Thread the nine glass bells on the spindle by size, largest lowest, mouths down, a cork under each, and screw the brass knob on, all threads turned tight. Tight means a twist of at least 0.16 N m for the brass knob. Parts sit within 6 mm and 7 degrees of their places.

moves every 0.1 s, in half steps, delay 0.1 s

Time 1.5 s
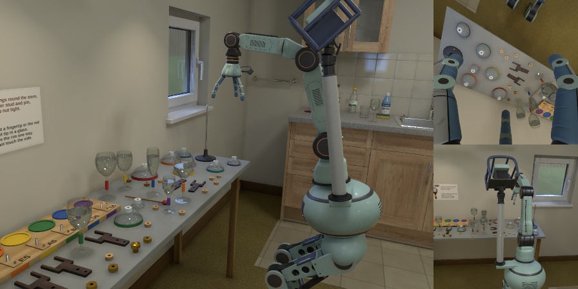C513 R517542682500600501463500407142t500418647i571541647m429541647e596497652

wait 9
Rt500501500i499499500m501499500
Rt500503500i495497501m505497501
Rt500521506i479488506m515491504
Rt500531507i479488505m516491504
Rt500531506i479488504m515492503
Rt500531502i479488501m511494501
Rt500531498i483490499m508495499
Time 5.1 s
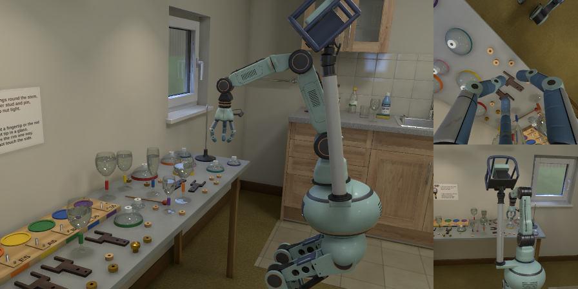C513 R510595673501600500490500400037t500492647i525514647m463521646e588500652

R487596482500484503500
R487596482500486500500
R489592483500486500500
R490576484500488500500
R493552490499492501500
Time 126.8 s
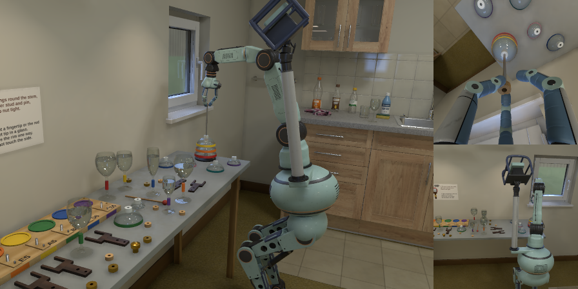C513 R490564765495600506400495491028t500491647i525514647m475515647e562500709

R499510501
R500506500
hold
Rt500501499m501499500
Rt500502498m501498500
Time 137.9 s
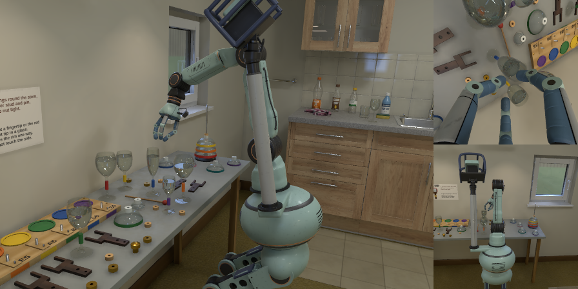C513 R444583629477591465410466472037t500492647i525514647m463521647e532495619

R469496404482478507500
R469510404480478506500
R470524405482480504500
R471540410484480504500
R477556415489482503500
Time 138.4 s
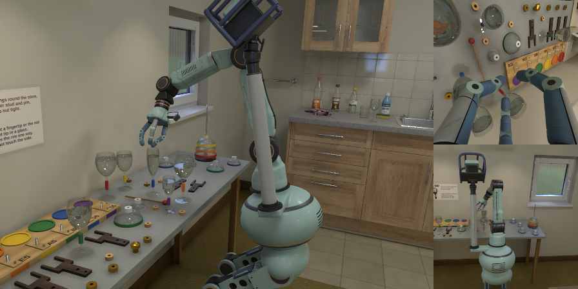C513 R436585603482584449419458460037t500492647i525514647m463521647e526496620

R480568421494486500500
R483576427499490499500
R483580429500490500500
R484582431500490500500
R484580431501490499500
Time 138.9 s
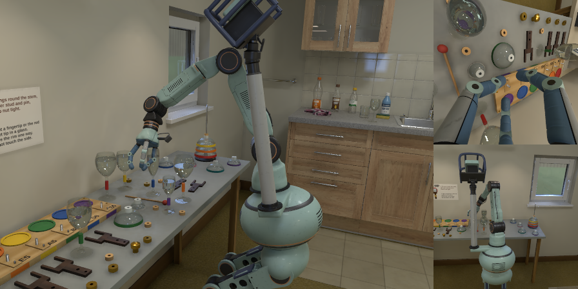C513 R431604582489582444424457451037t500492647i525514647m463521647e511502619

R484578434501490499500
R487564445500492500500
R491546460500496500500
R496524479500498500500
hold
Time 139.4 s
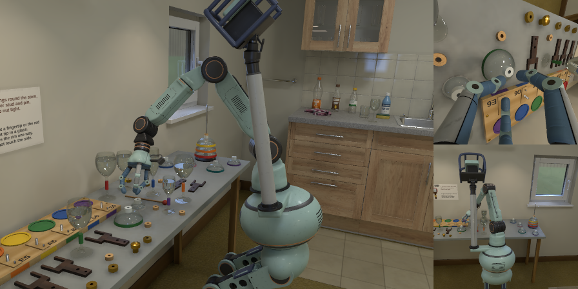C513 R428621567494583445427459445037t500492647i525514647m463521647e496511613

R500500500
hold
R500502497
R501516482
R501532465
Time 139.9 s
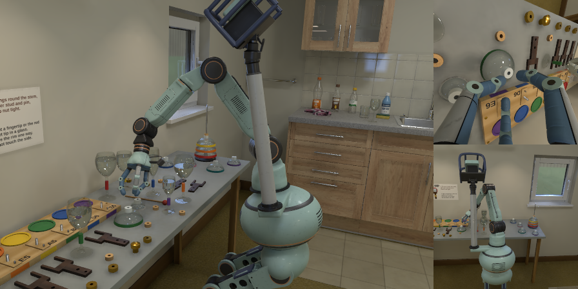C513 R428621566494583444427458446037t500492647i525514647m463521647e495511613

R500538460
R498536465
R499530476
R499522484
R499510493
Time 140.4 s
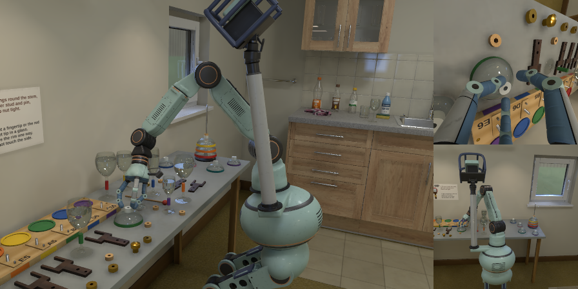C513 R428630558494583445427458445037t500492647i525514647m463521647e490516609

hold
R500500500
hold
Rm507496500
hold
Rm507496500
Rm507496500
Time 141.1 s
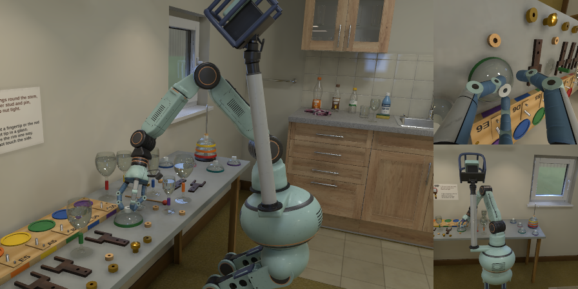C513 R427631557494583444427458445034t500492647i525514647m467519647e489517608

hold
Rm506497499
Rt500501499m508496499
Rt500501498m509496498
Rt500502497m509496498
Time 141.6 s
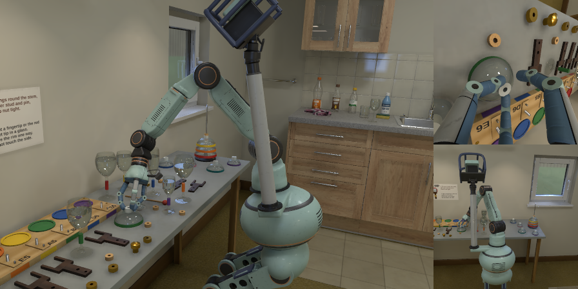C513 R427631557494583444427458445030t500491647i525514647m472516647e489517608

Rt500503497m509495497
Rt500505498m509495497
Rt500506499m508494497
hold
R500496500
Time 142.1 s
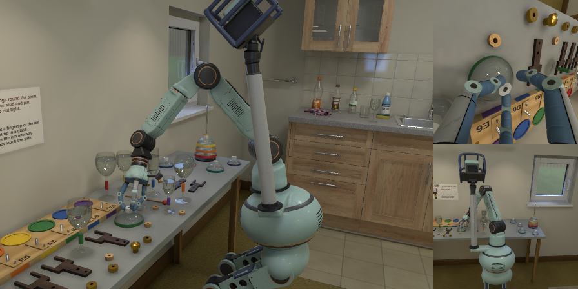C513 R427631557494583444427458445030t500491647i525514647m474516647e489517608

R500474500
R501448504500502500500
R506428514500508500500
R510418527500514500500
R514416542500524500500
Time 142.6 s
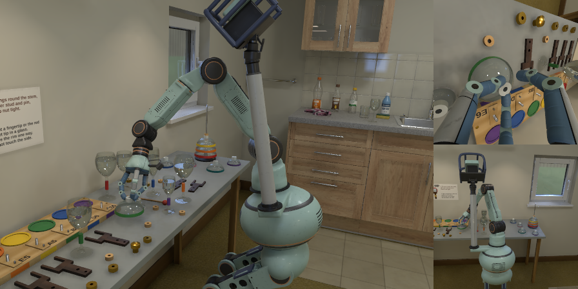C513 R428619559492583445425458448029t500491647i525514647m473516647e495512610

R519416555500530500500
R520418559500534500500
R521418561500534500500
R521420561500532500500
R520418562501534499500
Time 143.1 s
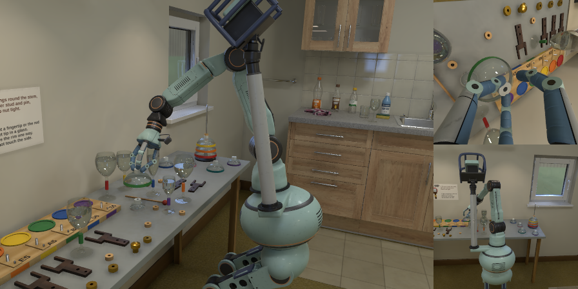C513 R433597574476583449414457472029t500491647i525514647m473516647e517499616

R520422562501534499500
R520426565500534500500
R521428569500532500500
R524430572500532500500
R524436575501532499500
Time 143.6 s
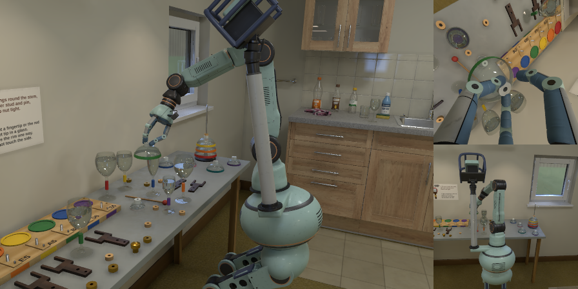C513 R438577592461583459409458500029t500491647i525514647m473516647e541493618

R526438579501532499500
R526442582500530500500
R526446585500530500500
R526452588501530499500
R527458589501530499500
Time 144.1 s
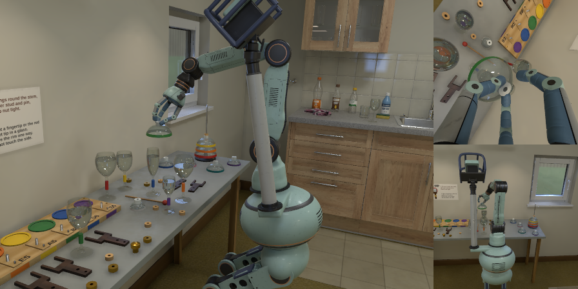C513 R445561615451582471413458527029t500491647i525514647m473516647e558493613

R527462592501528499500
R529466593500526500500
R529470596500526500500
R530476597501526499500
R530480597501524499500
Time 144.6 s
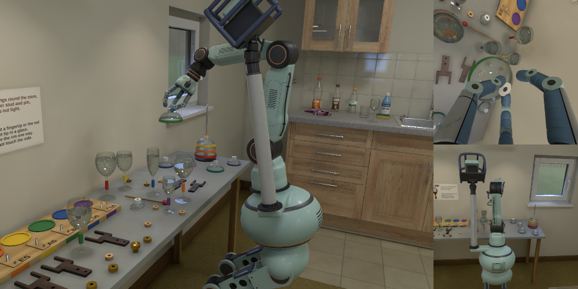C513 R453551640446582484423458548029t500491647i525514647m473516647e560493603

R531484602501522499500
R531488602503522500500
R531492602503522500500
R533494600500520500500
R531494602500520500500
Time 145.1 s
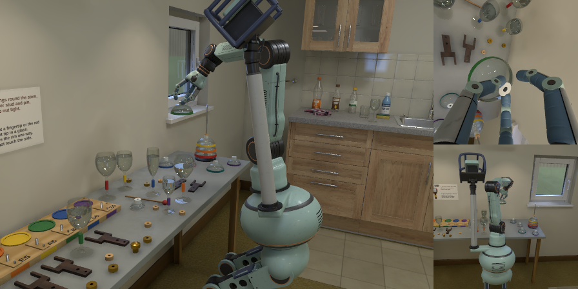C513 R462548666444583496434458563029t500491647i525514647m473516647e550493599

R531494602501520499500
R531494602501518499500
R533494603500516500500
R530496603501516501500
R530496600503516500500
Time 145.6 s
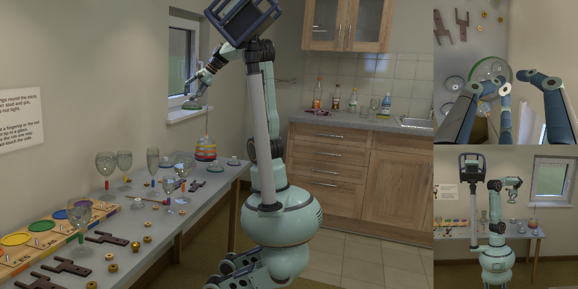C513 R471546694444583504445459573029t500491647i525514647m473516647e538493609

R530494600501516499500
R530494600500514500500
R529496602501514501500
R529496602503512500500
R530496600501512499500
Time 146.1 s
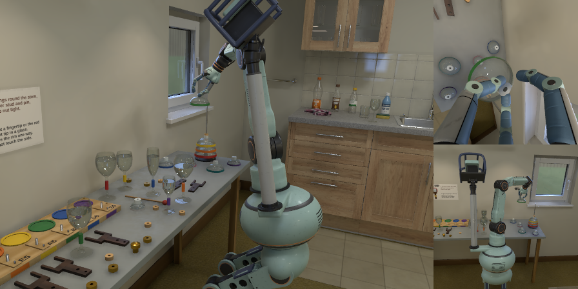C513 R479545722445583512455459580029t500491647i525514647m473516647e533496627

R530498600500510500500
R529498602501510501500
R527498603501510501500
R527498603501508501500
R527504600501506501500
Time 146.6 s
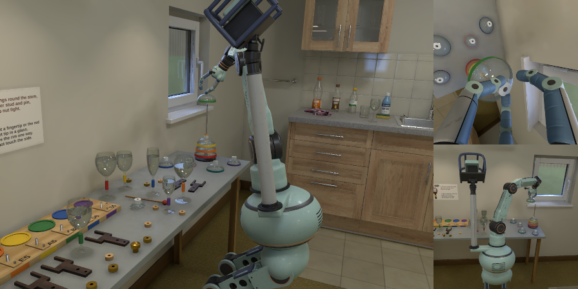C513 R487544749447583516462459583029t500491647i525514647m473516647e532503651

R524512592501506501500
R517532568
R510550541
R503552517501502499500
R501542504
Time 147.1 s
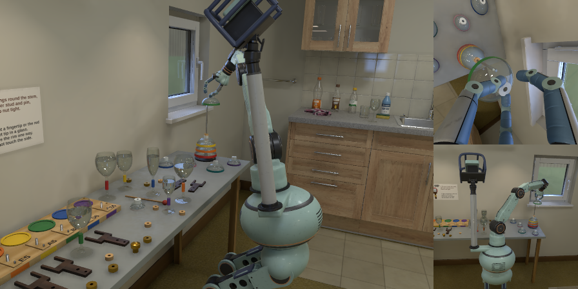C513 R492552768447583518465459584029t500491647i525514647m473516647e534516671

R500522500
R501506499
hold
hold
R490504493499500501500
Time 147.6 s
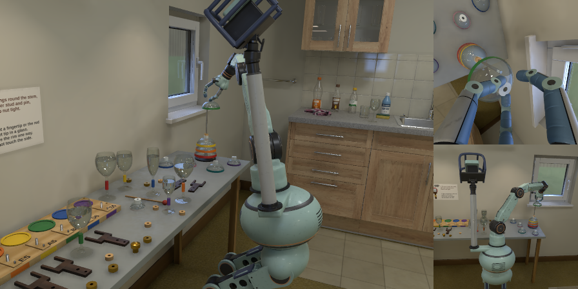C513 R492556768448583519466459584029t500491647i525514647m473516647e534515670

R480508486499498501500
R476510485499498501500
R480508486
R489504492
hold
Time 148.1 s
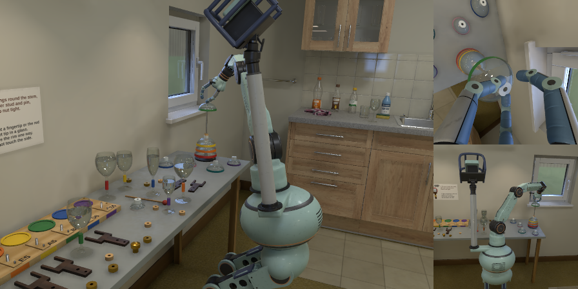C513 R487558764446583518465459585029t500491647i525514647m473516647e532514668

hold
hold
R501502501
R503504500
R501506499
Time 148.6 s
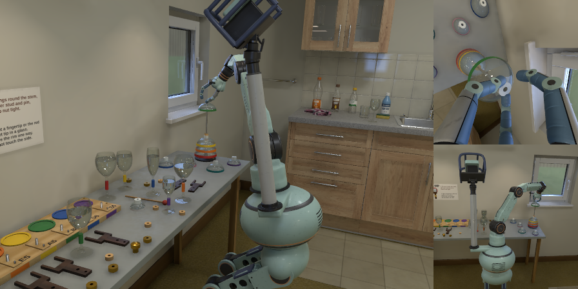C513 R487559764446583518465460585029t500491647i525514647m473516647e532514668

R500506500
R500508500
R500510500
R500510500
R500512500
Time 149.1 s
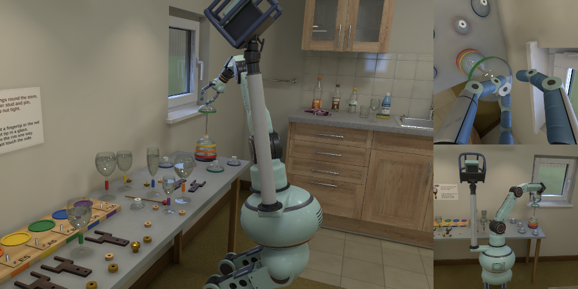C513 R487561764446583518465459585029t500492647i525514647m473516647e532513667

R500512500
R500508500
hold
hold
R500526500
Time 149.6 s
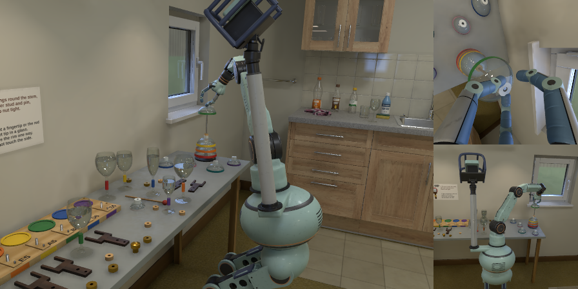C513 R487563765446583518465459585029t500492647i525514647m473516647e532513667

R500554500
R500570500
R501574499499500499500
R501578499
R500580500
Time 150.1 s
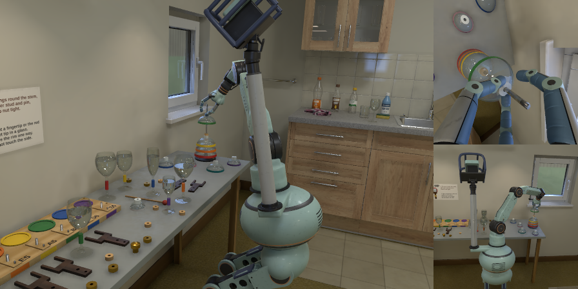C513 R487579765447583517465460585029t500492647i525514647m474516647e531514668

R500580500
R501576499
R501560499
R500540500
R499526499
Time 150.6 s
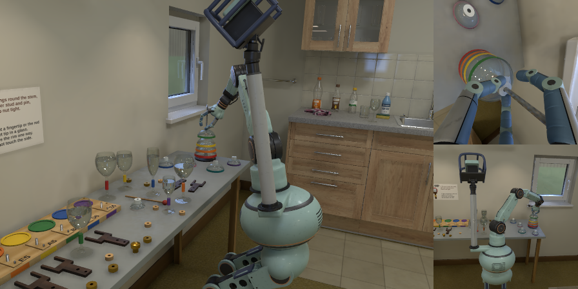C513 R487598765447583517465460585029t500492647i525514647m474516647e530518672

R499518499
R500510500
hold
hold
hold
